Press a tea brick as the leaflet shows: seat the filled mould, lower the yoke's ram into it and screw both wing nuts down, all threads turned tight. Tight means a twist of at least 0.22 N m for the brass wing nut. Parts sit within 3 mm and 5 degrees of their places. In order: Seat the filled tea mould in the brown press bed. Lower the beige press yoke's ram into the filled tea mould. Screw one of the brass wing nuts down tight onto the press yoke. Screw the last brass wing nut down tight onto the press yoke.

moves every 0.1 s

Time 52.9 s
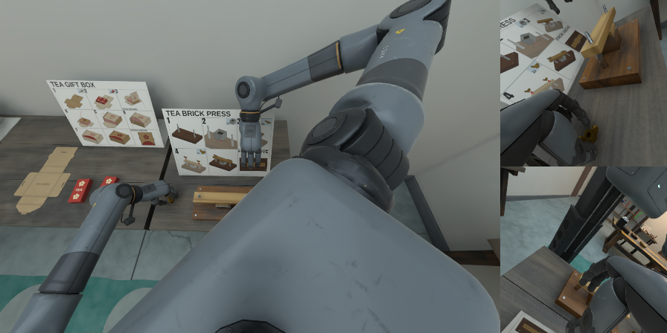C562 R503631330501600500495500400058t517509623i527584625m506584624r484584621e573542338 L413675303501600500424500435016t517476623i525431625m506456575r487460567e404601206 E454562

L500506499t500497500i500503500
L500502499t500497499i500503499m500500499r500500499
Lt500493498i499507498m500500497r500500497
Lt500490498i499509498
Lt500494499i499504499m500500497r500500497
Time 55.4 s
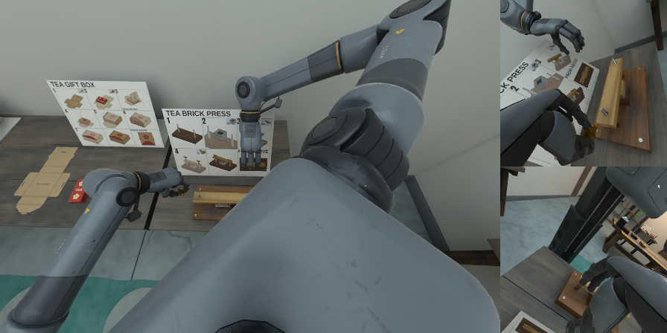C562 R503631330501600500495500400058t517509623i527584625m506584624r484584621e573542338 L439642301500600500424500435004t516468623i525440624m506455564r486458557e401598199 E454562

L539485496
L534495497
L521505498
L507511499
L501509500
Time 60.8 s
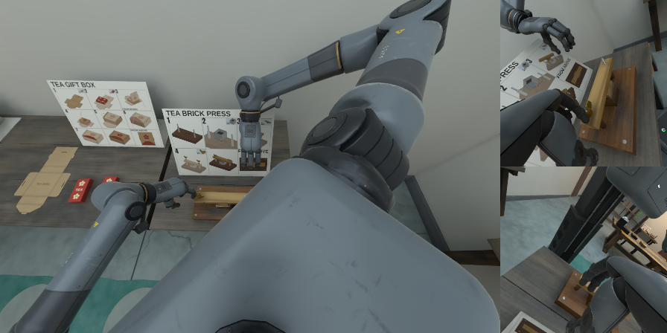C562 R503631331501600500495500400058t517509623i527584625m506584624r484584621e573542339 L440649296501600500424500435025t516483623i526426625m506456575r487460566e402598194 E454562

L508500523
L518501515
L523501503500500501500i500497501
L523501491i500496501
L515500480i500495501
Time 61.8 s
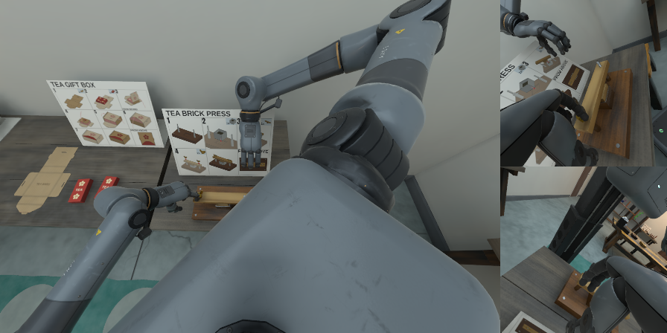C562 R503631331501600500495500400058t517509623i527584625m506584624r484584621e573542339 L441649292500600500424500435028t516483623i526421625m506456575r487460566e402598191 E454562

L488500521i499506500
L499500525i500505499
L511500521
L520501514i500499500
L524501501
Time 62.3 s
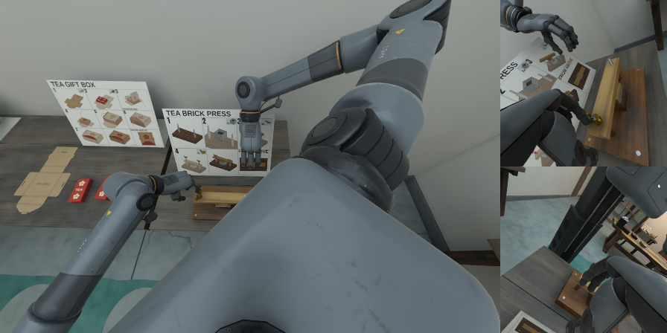C562 R503631330501600500495500400058t517509623i527584625m506584624r484584621e573542338 L445649301500600500424500435024t516483623i526429624m506456575r487460566e403599200 E454562

L522501488i500495501
L513500478i500495500
L501500475
L488500480i500499500
L479500490i500502500
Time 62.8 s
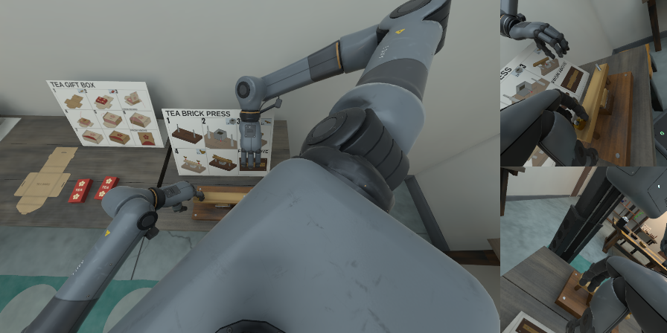C562 R503631331501600500495500400058t517509623i527584625m506584624r484584621e573542339 L445649291500600500425500434028t516483623i527420625m506456575r487460566e403599192 E454562

L477500503i500504500
L480501515i499505500
L489501522i499506500
L501500525i500504500
L514500520i500502500
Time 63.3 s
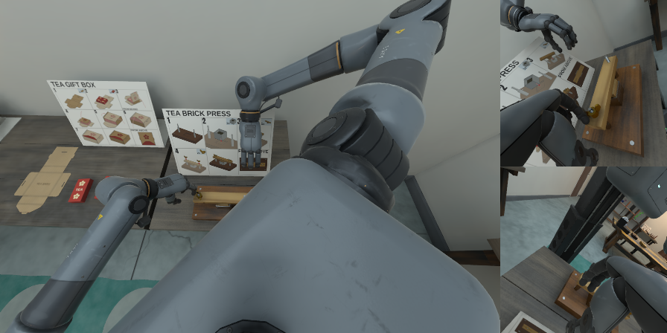C562 R503631331501600500495500400058t517509623i527584625m506584624r484584621e573542339 L441649300500600500424500435024t516483623i526428625m506456575r487460566e401598198 E454562

L522501511i500499500
L523501497i500497500
L521500485500499500500i500495500
L511500476500493500500
L500500472500486500500i500498500
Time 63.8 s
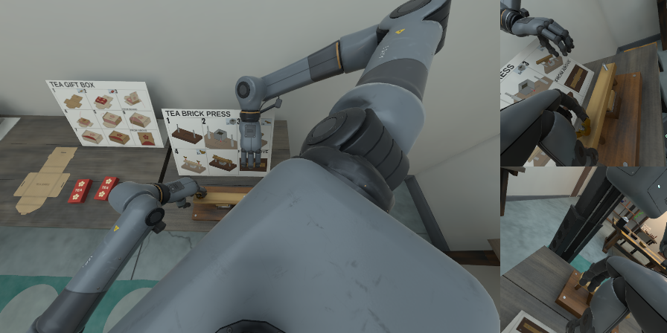C562 R503631330501600500495500400058t517509623i527584625m506584624r484584621e573542338 L449649294500600500430500429027t516483623i526422625m506456575r487460566e404601194 E454562

L489500476500478500500e514507461
L484499483499471500500e521511463
L496493488499463501500i499508500e535520470
L508486494500456502500i499511500e551529480
L508485504500451501500i499512500
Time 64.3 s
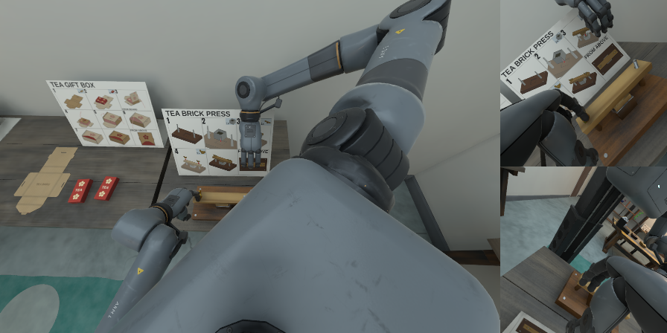C562 R503631331501600500495500400058t517509623i527584625m506584624r484584621e573542339 L449646287500600499488499401027t516483623i526423625m506456575r487460566e420610178 E454562

L502490514500448500500i499509499
L499494520500448501500i500505499
L502497520499449501500i500499500
L504498519499449501500i500496500e538512546
L505499517500453501500e527505547
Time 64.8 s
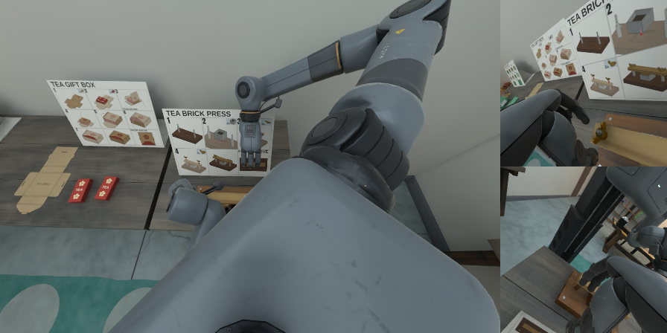C562 R503631330501600500495500400058t517509623i527584625m506584624r484584621e573542338 L449643296500600500576499435025t516483623i526426625m506456575r487460566e449623193 E454562

L503499511500471501500e519501531
L502499504500490501500
hold
hold
L500505501500511499500t501497500i500502500
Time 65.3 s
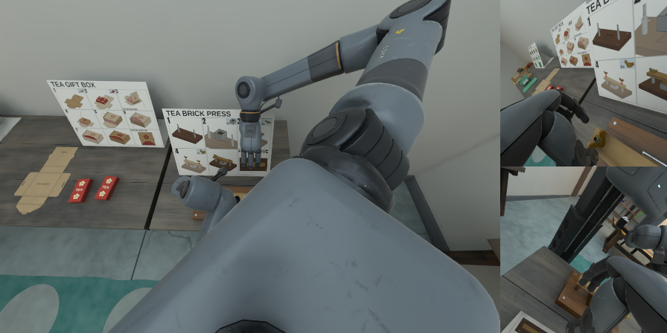C562 R503631331501600500495500400058t517509623i527584625m506584624r484584621e573542339 L450643298500600500585500447026t516483623i526425625m506456575r487460566e455623201 E454562

L501509502500519499500t501495500i500504500
L500512501500513500500t500495500
L500514500t500496500i500504500
L501513500500501500500t500497500i500504500
L501508500t500497500i500504500
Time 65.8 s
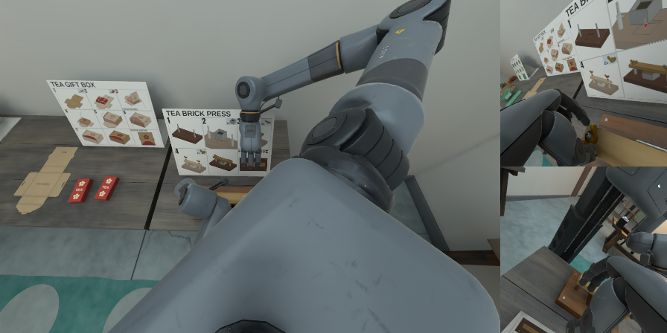C562 R503631331501600500495500400058t517509623i527584625m506584624r484584621e573542339 L451650299500600499575500434017t517477623i526430625m506456575r487460566e450623197 E454562

L500504500t500497500i500504500
L499502500500502500500t500497500i500504500
L499501500501511500500t500497500i500504500
L500500500501523500500t500497500i500504500
L500499500500535499500t500501500i500504500e461492486
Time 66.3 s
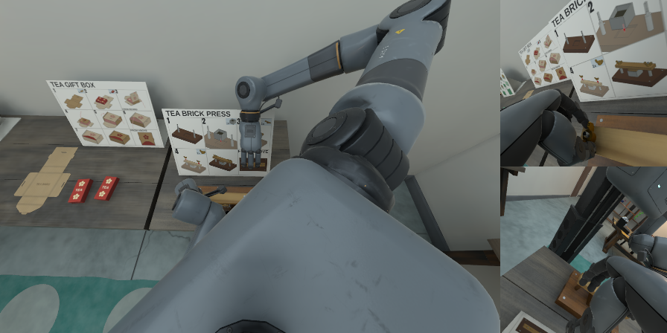C562 R503631330501600500495500400058t517509623i527584625m506584624r484584621e573542338 L451651299500600500556500417010t517473623i525437625m506456575r487460566e445622193 E454562

L499499501500544499500i500504500
L499499501501549499500i500504500
L500500501501549499500t499495499i500503499
L501500501500543499500t497486497i499512496m500500497r500500498
L502499500500535500500t498478494i499520492r500500497
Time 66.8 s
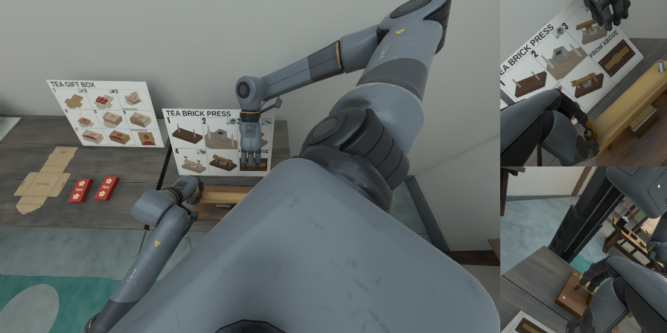C562 R503631330501600500495500400058t517509623i527584625m506584624r484584621e573542338 L450651300499600500477499403011t523474624i525436625m506456573r487460566e418612191 E454562

L501499499501521499500t497477493i498522491m500500497
Lm500500497r500500497
L502499499m500500497r500500497
L502499499500502500500m500500497
L502499499500504500500m500500497r500500497
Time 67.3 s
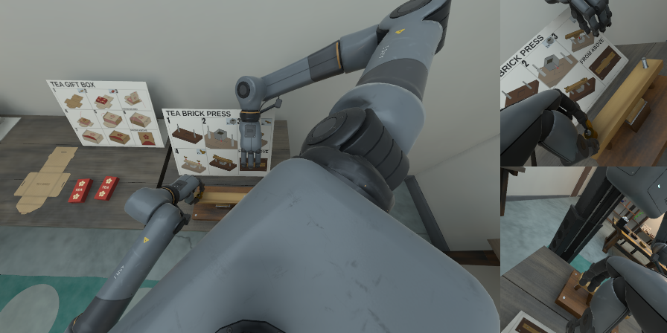C562 R503631330501600500495500400058t517509623i527584625m506584624r484584621e573542338 L450651300500600500466500406009t524472623i525437625m506456569r487460561e413608192 E454562

L502499499500510500500
L502499499500516500500m500500497r500499497
L503499499500518500500
L503499499499516499500m500500497r500499498
L503499498499510499500
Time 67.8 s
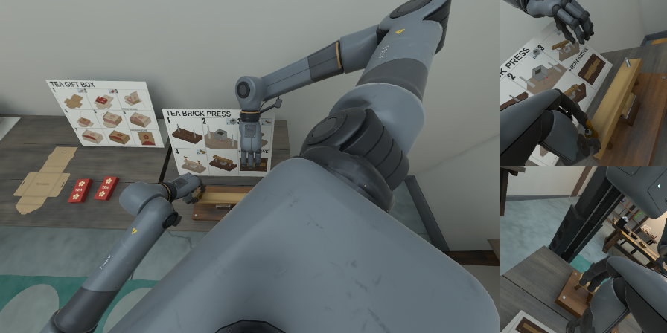C562 R504631330501600500495500400058t517509623i527584625m506584624r484584621e573542338 L450651300500600500447500415010t526473623i525437625m506456565r487459558e407603196 E454562

hold
Lm500499499r500499499
L503499497500503500500
hold
L501499499500500500500
hold
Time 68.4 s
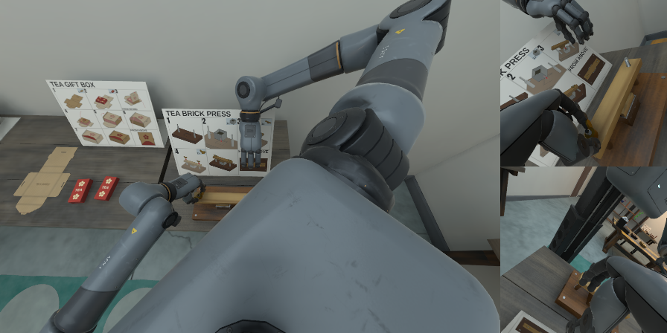C562 R503631330501600500495500400058t517509623i527584625m506584624r484584621e573542338 L450651300500600500447500415010t526472623i525437625m506455563r486457556e407603196 E454562

hold
hold
L500500500500500500500
hold
hold
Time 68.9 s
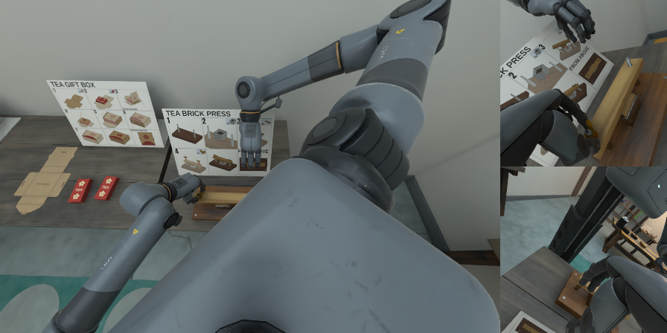C562 R503631330501600500495500400058t517509623i527584625m506584624r484584621e573542338 L450651300499600500448500414010t525472623i525437625m506455563r486457556e407604196 E454562

hold
R500499500 Lt496480494
R500493500 L501499498499491499500t496483495i499517493m500500501r500500501
R500486500 L502499497499476499500t495495499i500504498m500501505r500501505
R500477499 L502498497500473500500t494509500i501490500m500500506r500503507
R501472499 L501496498500479501500t493513501i501485501m500501508r500501506
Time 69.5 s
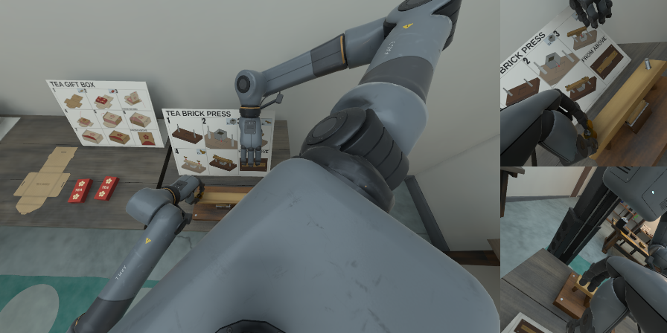C562 R503625330501600500495500400058t517509623i527584625m506584624r484584621e574538337 L450651299500600500474500403008t521471623i525437624m506456568r487459561e415609191 E454562

R501476499500500501500 L501489500500489500500t494514501i501484501m500500507r500500506
R500484501 L500483500500497500500t497507500i501492500r500500504
R499492501 L499477501500505500500i500498500
L499472501500511500500m500500501
L499470501500515500500
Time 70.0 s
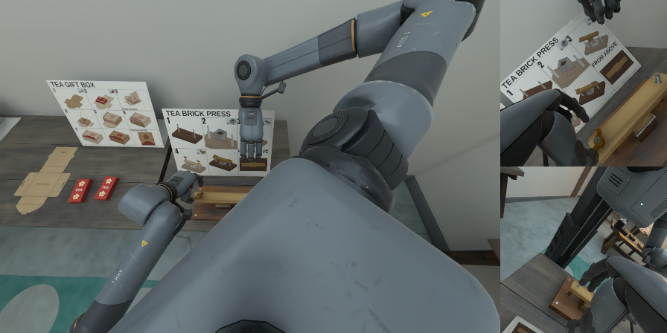C562 R503617330500600500495500400058t517509623i527584625m506584624r484584621e576533335 L450640300500600500476500403027t516483623i526424625m506456574r487460567e413609193 E454562

L499471500500518500500
L499472501500518500500
L499473501500516500500t500499500
L499478502500512500500
L499484502500508500500
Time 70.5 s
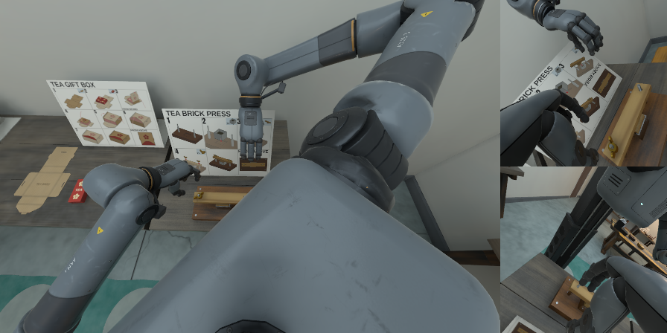C562 R503617330500600500495500400058t517509623i527584625m506584624r484584621e576533335 L450625300499600500448500415027t516483623i526424625m506456575r487460567e403600200 E454562

L499491500
hold
L500500500
hold
hold
hold
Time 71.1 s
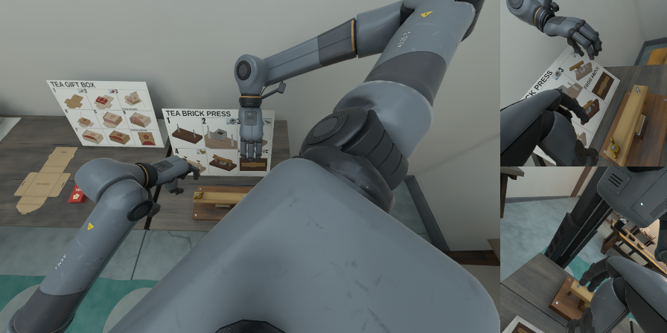C562 R503617330500600500495500400058t517509623i527584625m506584624r484584621e576533335 L450623300500600500445500416026t516483623i526424625m506456575r487460567e402599201 E454562

B497500501
B488500505
B476500511
B464499518
B453499523
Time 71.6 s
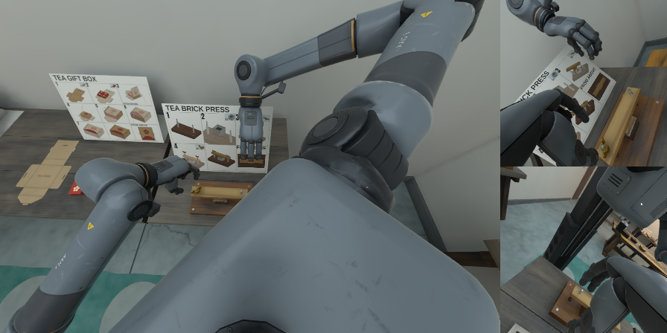C562 R504618330500600499495499400058t517509623i527584625m506584624r484584621e576533334 L450624300500600500445500416026t516483623i526424625m506456575r487460567e403599200 E454562

R502498496 L502498496 B445499525
B441499526
B439498528
B439498528
B442498526
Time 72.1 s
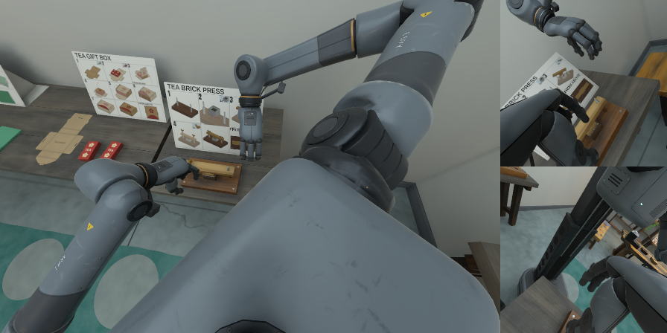C562 R503617330500600500495500400058t517509623i527584625m506584624r484584621e575533335 L449623300500600500446500416026t516483623i526424625m506456575r487460567e402599201 E454562

B447499522
B456499519
R500501502 B466499514
B479500510
B491500503
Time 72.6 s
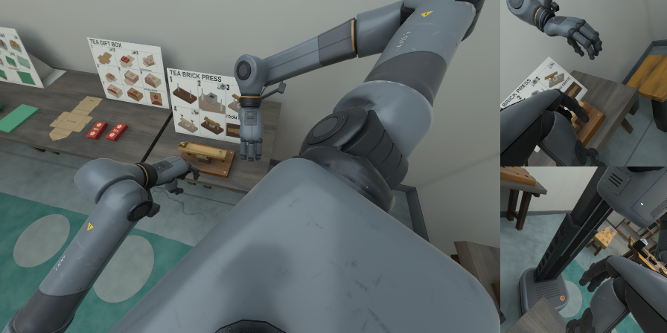C562 R503617331499600500495500400058t517509623i527584625m506584624r484584621e575533336 L449623301499600500446500416026t516483623i526424625m506456575r487460567e401599202 E454562

B502500505
L498501503 B511500515
B518500528
R497500501 L498501500 B525501541
B531501551
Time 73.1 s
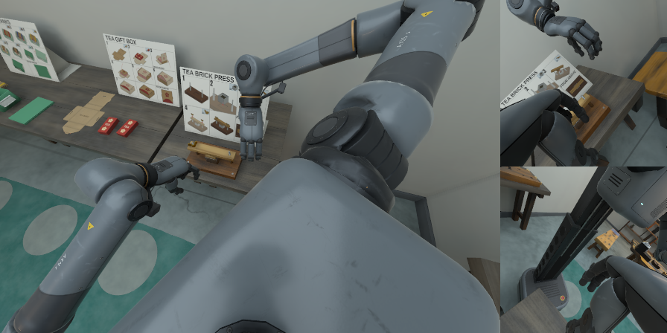C562 R503617331499600500495500400058t517509623i527584625m506584624r484584621e574533335 L449623300499600500446500416026t516483623i526424625m506456575r487460567e401599201 E454562

R496500500 B537502558
B541502564
L498500500 B545503570
B549504575
B551504577
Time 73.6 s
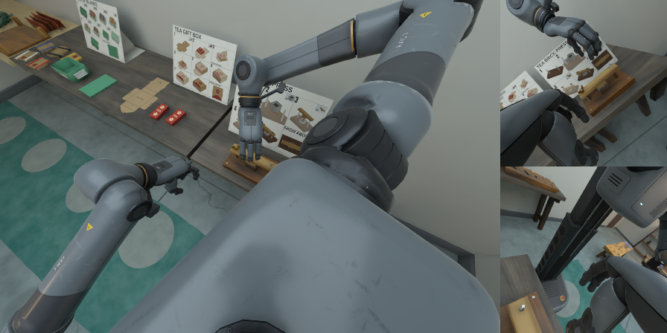C562 R503617330499600500495500400058t517509623i527584625m506584624r484584621e575534335 L449623300499600500446500416026t516483623i526424625m506456575r487460567e401599201 E454562

B551504576
B550504575
L500500499 B548504573
B545504567
B541503560
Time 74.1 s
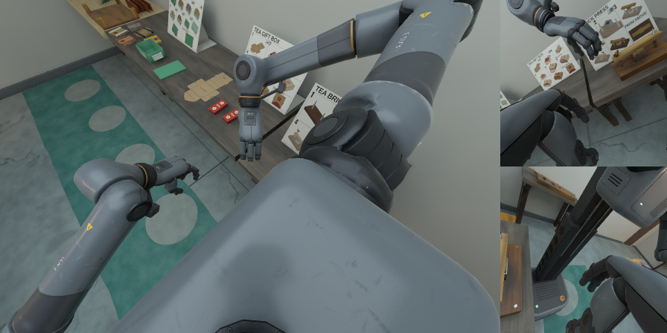C562 R503618330500600500495500400058t517509623i527584625m506584624r484584621e576534335 L449623300500600500446500416026t516483623i526424625m506456575r487460567e402599201 E454562

B536503552
B531502545
L502499499 B524502535
B517501523
R503499499 B510501513
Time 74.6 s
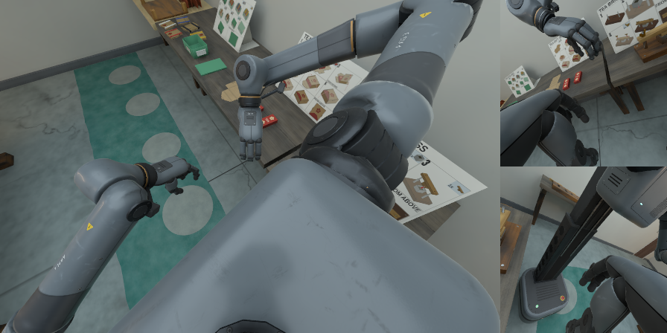C562 R503618330500600500495500400058t517509623i527584625m506584624r484584621e576534335 L450624300500600500446500416026t516483623i526424625m506456575r487460567e403599201 E454562

R504499499 L503499499 B504501503
B505501494
B511501483
L499500501 B519500471
B526500458
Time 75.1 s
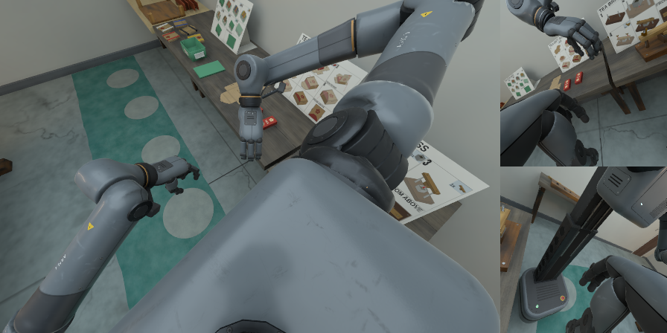C562 R503617331499600500495500400058t517509623i527584625m506584624r484584621e575533336 L449623301499600501446500416026t516483623i526424625m506456575r487460567e401599202 E454562

R498502503 L498501504499501499500 B533499447
R501501502 B538498437
L502500501 B542497428
B546497424
R501500500 B549496421
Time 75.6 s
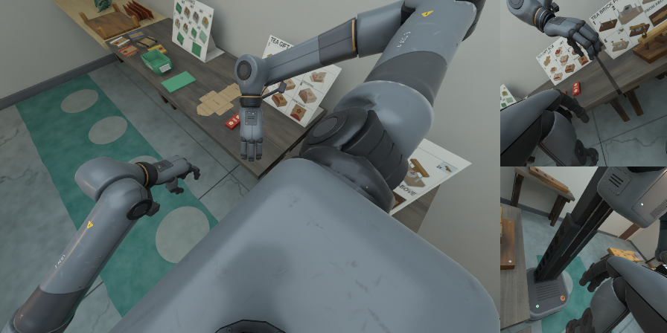C562 R504617331500600500495500400058t517509623i527584625m506584624r484584621e575533335 L450623301500600500445500417026t516483623i526424625m506456575r487460567e402599202 E454562

B551496418
B552495417
B552495418
B551495420
B549495426
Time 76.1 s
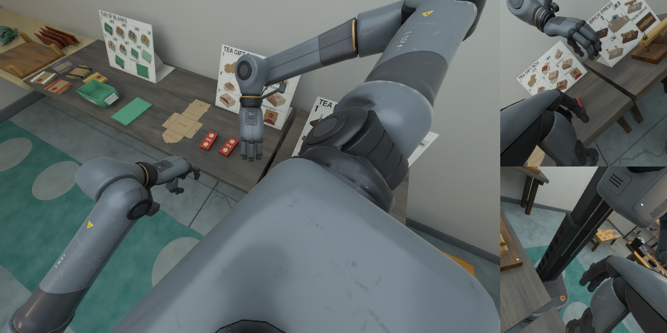C562 R504617330500600500495500400058t517509623i527584625m506584624r484584621e576533335 L450623300500600500445500417026t516483623i526424625m506456575r487460567e402599202 E454562

B546496432
B541496440
B536497447
B531497456
R501499499 B525498466
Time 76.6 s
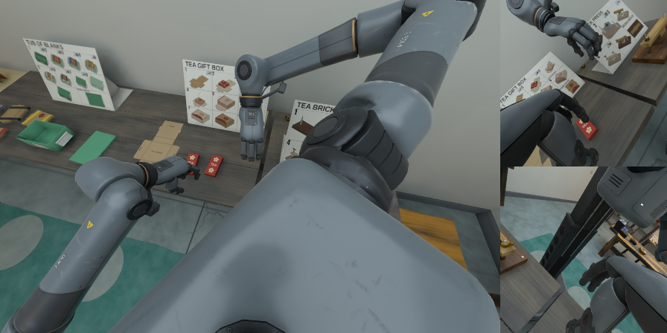C562 R504617330500600500495500400058t517509623i527584625m506584624r484584621e576533334 L450623300500600499445500417026t516483623i526424625m506456575r487460567e402599201 E454562

B519498476
L500499498 B512498486
R499499498 B504498494
B500498496
B500498490
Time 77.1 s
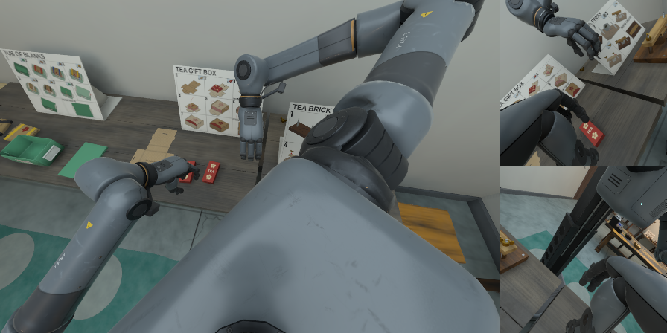C562 R503617330500600500495500400058t517509623i527584625m506584624r484584621e576533335 L450623300500600499445500417026t516483623i526424625m506456575r487460567e402599201 E454562

B501498482
B502498475
B503498471
B504498467
R501500499 B504498463
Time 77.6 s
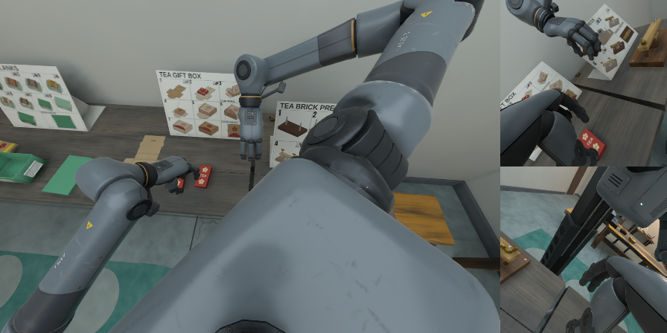C562 R503617330500600500495500400058t517509623i527584625m506584624r484584621e576533335 L450623300500600500445500417026t516483623i526424625m506456575r487460567e402599201 E454562

B504498458
B505498453
B505498449
B505498445
B506498440
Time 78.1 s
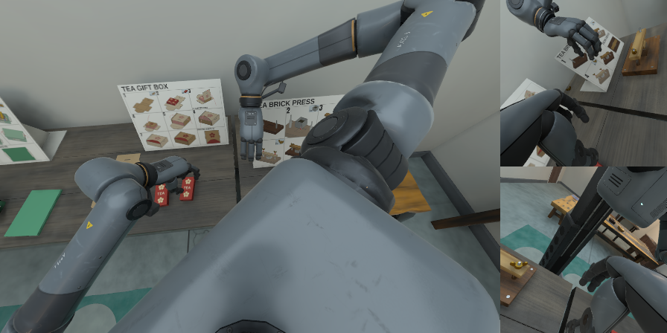C562 R504617330500600500495500400058t517509623i527584625m506584624r484584621e576533335 L450623300500600500445500417026t516483623i526424625m506456575r487460567e402599201 E454562

L501500500 B507498435
R501500500 B507498433
B506498430
B506498427
B507497423
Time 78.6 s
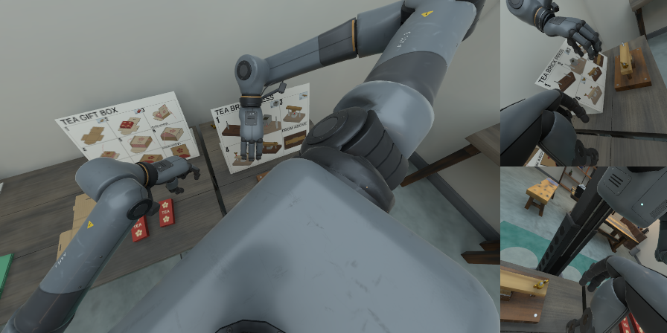C562 R504617330500600500495500400058t517509623i527584625m506584624r484584621e576533335 L450623301500600500445500417026t516483623i526424625m506456575r487460567e402599202 E454562

B507497421
B506497421
B506497420
B507497417
B507497416
